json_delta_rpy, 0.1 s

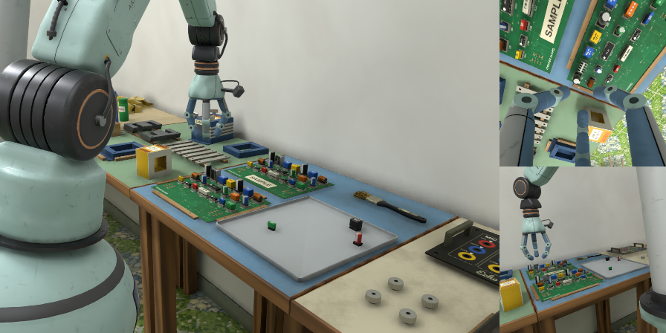R 352 374 129, 1 0 -100, -100 -7 -1, 38, tips 0 -29 147, 23 13 147, -23 13 147. Base. Camera -108 -641 411, 48 82 -31, 87 -49 3

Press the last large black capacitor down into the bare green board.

{"arm": {"position": {"x": -11.1, "y": -14.6, "z": 8.6}, "rotation": {"roll": 0.1, "pitch": -0.1, "yaw": -6.1}, "grip": 0.73, "thumb": {"thumb_x": 0.0, "thumb_y": -7.0, "thumb_z": 0.1}, "index": {"index_x": 6.6, "index_y": 3.6, "index_z": 0.1}, "middle": {"middle_x": -6.2, "middle_y": 3.7, "middle_z": 0.1}}}
